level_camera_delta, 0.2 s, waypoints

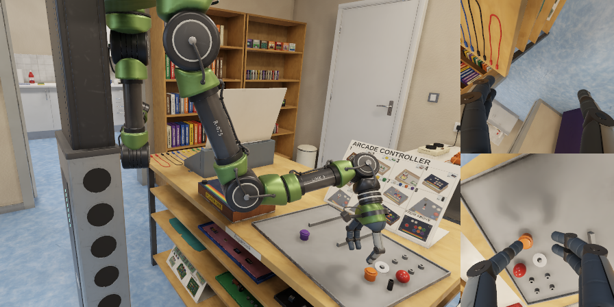R 392 489 705, -1 100 1, -24 -1 97, 45, tips 0 -31 146, 12 30 146, -12 31 147. L -484 425 1406, -17 83 53, -50 39 -78, 126, tips 0 75 145, 12 -74 147, -12 -74 147. Base. Camera 1366, 1 29 96, 100 -4 0

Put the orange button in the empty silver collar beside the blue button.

R523505478499508499501t500500500i500500500m500500500 L500500500 B500500500
